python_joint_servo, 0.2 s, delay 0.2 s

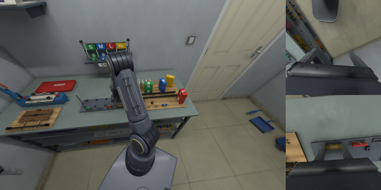R joints 12 33 -26 106 -1 29 25, 405 -414 46, 7 0 -100, 83 55 6, 49. L joints -15 12 2 98 -20 77 24, 409 175 302, 0 0 -100, 0 100 0, 110. Torso joints 566. Base. Head -63 49. Camera 8 -70 737, 29 -59 -75, -89 -45 0
right.servo_j([0.206, 0.570, -0.453, 1.857, -0.024, 0.507, 0.430])
right.gripper.move(0.049)
left.servo_j([-0.269, 0.211, 0.043, 1.707, -0.351, 1.349, 0.410])
left.gripper.move(0.110)
torso.move(0.566)
base.move(0.000, 0.000, 0.000)
head.move(-1.106, 0.854)

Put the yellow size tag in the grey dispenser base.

right.servo_j([0.139, 0.619, -0.506, 1.830, -0.061, 0.533, 0.501])
right.gripper.move(0.039)
head.move(-1.104, 0.854)
